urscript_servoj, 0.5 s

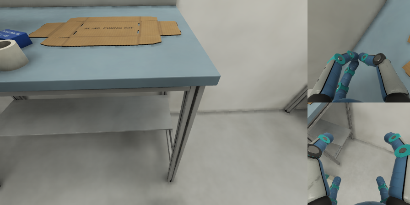R joints -37 81 38 114 -75 45 -69, 395 -507 161, 70 33 -64, -10 -84 -54, 112, tips 0 -63 123, 63 0 123, 0 63 123, -63 0 123. L joints 50 36 -9 70 23 -53 95, 743 404 172, 89 8 -44, -2 -98 -21, 4, tips 0 9 123, 9 0 123, 0 -9 123, -98 0 106. Torso joints 461. Base. Head 0 46. Camera 157 0 175, 70 0 -72, 0 -100 0
servoj([-0.6477, 1.4148, 0.6652, 1.9896, -1.3033, 0.7939, -1.2071]) # right
rq_move(29) # right
set_thumb([0.000, -0.063, 0.123]) # right
set_index([0.063, 0.000, 0.123]) # right
set_middle([0.000, 0.063, 0.123]) # right
set_ring([-0.063, 0.000, 0.123]) # right
servoj([0.8651, 0.6208, -0.1595, 1.2286, 0.3934, -0.9296, 1.6534]) # left
rq_move(247) # left
set_thumb([0.000, 0.009, 0.123]) # left
set_index([0.009, 0.000, 0.123]) # left
set_middle([0.000, -0.009, 0.123]) # left
set_ring([-0.098, 0.000, 0.106]) # left
set_torso([0.461])
set_base([0.000, 0.000, 0.0000])
set_head([-0.0005, 0.8003])

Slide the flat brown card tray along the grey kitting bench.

set_thumb([0.000, -0.062, 0.123]) # right
set_index([0.064, 0.000, 0.123]) # right
set_middle([0.000, 0.062, 0.123]) # right
servoj([0.8938, 0.6048, -0.1861, 1.1566, 0.4986, -1.0335, 1.7900]) # left
set_thumb([0.000, 0.008, 0.122]) # left
set_ring([-0.098, 0.000, 0.107]) # left
set_head([-0.0020, 0.8007])
